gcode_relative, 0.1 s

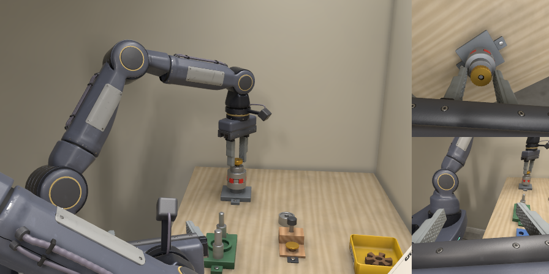R 353 -61 203, -38 92 -12, 92 39 2, 110. L 415 573 109, 0 0 -100, -56 -83 1, 40. Base. Camera 550 -707 560, -16 94 -29, 99 17 0

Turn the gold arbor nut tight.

T2 G91 G1 X0.0 Y0.0 Z0.0 A0.2 B0.1 C11.4 S40.0
